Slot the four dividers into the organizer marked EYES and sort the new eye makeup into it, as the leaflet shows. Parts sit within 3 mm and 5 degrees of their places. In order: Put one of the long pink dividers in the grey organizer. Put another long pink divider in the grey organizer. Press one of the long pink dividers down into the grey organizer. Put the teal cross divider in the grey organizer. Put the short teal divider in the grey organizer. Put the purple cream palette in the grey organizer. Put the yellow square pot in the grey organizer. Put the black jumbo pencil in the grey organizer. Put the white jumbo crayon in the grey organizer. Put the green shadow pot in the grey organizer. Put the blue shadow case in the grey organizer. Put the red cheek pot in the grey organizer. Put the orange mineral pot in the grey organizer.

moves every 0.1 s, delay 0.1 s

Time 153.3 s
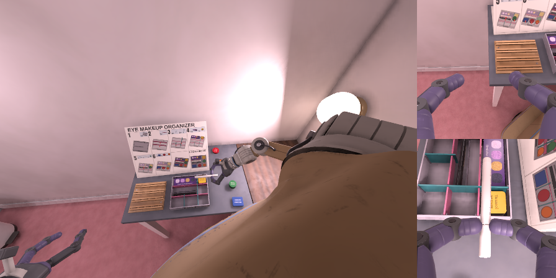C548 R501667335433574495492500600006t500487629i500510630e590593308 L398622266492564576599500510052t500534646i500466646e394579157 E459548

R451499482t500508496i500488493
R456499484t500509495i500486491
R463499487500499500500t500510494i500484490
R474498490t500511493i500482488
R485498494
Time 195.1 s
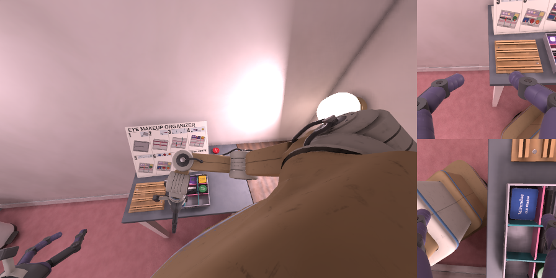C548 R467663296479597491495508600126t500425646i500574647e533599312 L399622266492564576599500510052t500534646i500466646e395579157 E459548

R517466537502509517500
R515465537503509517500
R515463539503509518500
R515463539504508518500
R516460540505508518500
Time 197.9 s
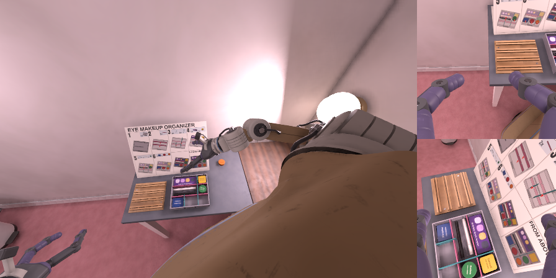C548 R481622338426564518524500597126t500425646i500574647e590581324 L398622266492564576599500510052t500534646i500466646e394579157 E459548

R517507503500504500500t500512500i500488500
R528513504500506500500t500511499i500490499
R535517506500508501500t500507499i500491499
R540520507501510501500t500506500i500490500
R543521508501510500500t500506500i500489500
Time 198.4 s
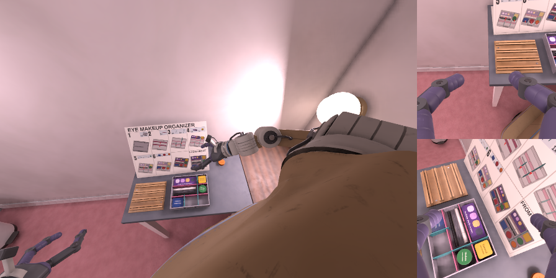C548 R493629340427564525533501594103t500440646i500559647e599577319 L398622266492564576599500510052t500534646i500466646e394579156 E459548

R544521509501510500500t500506500i500488500
R544522509500511500500t500507500i500489500
R543522509500511500500t500507500i500489500
R541523511501511500500t500507500i500490500
R534525519501512500500t500508500i500495500
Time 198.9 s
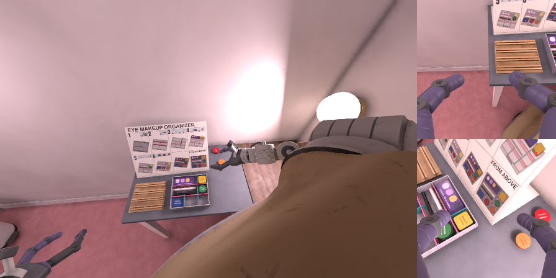C548 R515640346433564537549501587076t500450646i500543647e611570308 L398622266492564576599500510052t500534646i500466646e394579157 E459548

R523526526501513500500t500508500i500496500
R510526534500513500500t500508500
R498524538500511499500t500497500i500496500
R491522541500511499500t500503500i500489499
R489521541500511500500i500497500
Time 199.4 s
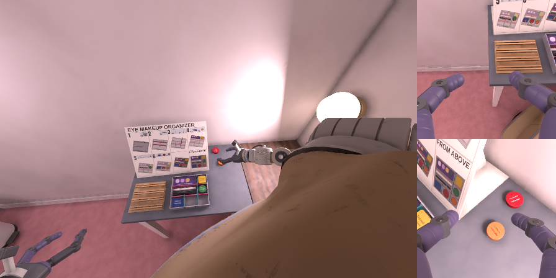C548 R522654363442564550566500575063t500457646i500537647e607579303 L398622266492564576599500510052t500534646i500466646e394579157 E459548

R489521540500510500500t500510499i500492498
R490521539500510499500t500501500i500503500
R490520538500510499500t500501500i500505500e463521513
R490518535500509500500e464516514
R492513527500507500500
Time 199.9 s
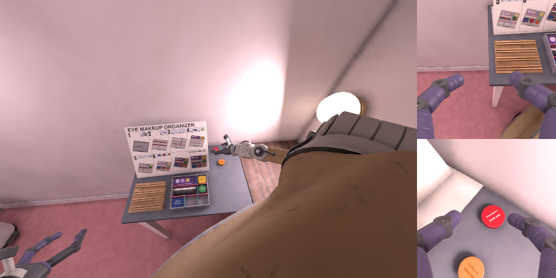C548 R516667386453564561579501561056t500462646i500535646e586595309 L398622266492564576599500510052t500534646i500466646e394579157 E459548

R495509518500505500500
R498503508
hold
R501498499500501499500
R501499499
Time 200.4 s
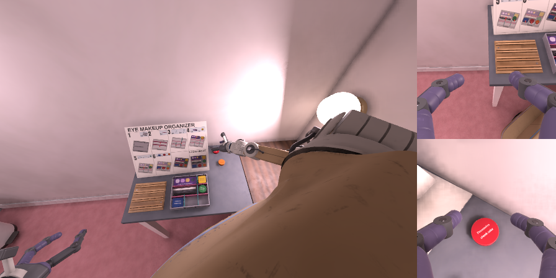C548 R515670391456564563582500557057t500463646i500536646e580597311 L398622266492564576599500510052t500534646i500466646e394578156 E459548

hold
R500500500
R500505499
R500512497
R500518497
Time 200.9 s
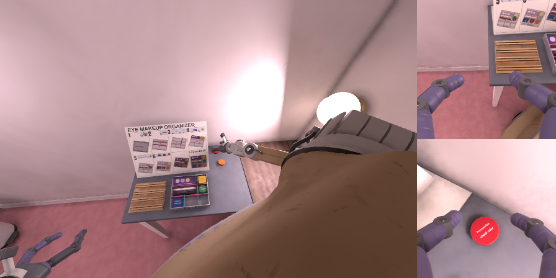C548 R514671391456565563582500557057t500463646i500536646e579597311 L398622266492564576599500510052t500534646i500466646e394579156 E459548

R500521497
R500520499
R500517499
R500513499
R501510499
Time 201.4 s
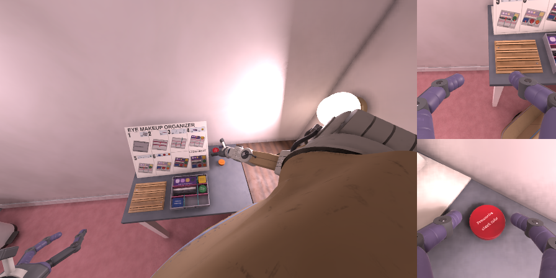C548 R514682390456564563582500557057t500463646i500536646e571600310 L398622266492564576599500510052t500534646i500466646e394579156 E459548

hold
R501500499
hold
Rt500505500i500495500
hold
Rt500505500
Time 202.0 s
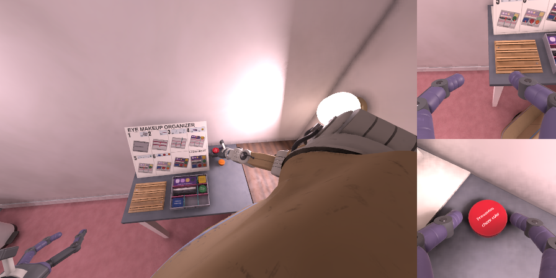C548 R514684390456564563582500557051t500466646i500534646e569601311 L398622266492564576599500510052t500534646i500466646e394579156 E459548

Rt500505500i500495500
Rt500505500i500495500
Rt500505500
Rt500501500i500499500
Rt500504499i500494499
Rt500507498i500489497
Rt500509497i500486496
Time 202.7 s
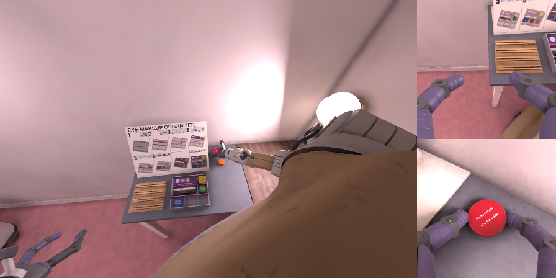C548 R514684390456565563582500557042t500471646i500530647e569601311 L398622266492564576599500510052t500534646i500466646e394579156 E459548

R500497499i500487497
R500490499t500509498i500486497
R501482499
R501474499
R502470496i500487497e525491500
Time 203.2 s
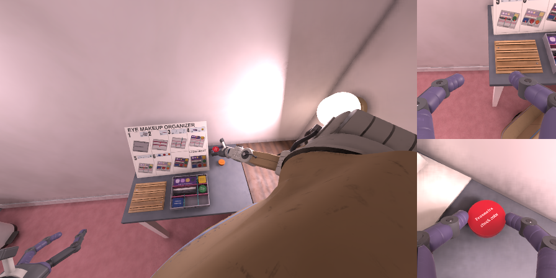C548 R514679390457565563582500557041t500471646i500528646e572600310 L399622266492564576599500510052t500534646i500466646e394579156 E459548

R505475484501498501500
R508482470500497501500
R512489458500496500500
R514492450500495500500
R515494446501495501500
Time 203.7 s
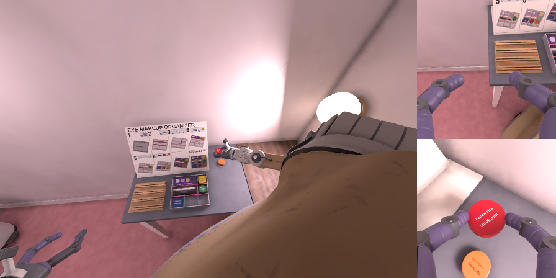C548 R518670376454565561580500560041t500471646i500529646e587596304 L398622266492564576599500510052t500534646i500466646e394579156 E459548

R514494447501495501500e528488476
R510495445501495500500e524488477
R503496445500494500500
R489498448500495500500
R476499453500495500500
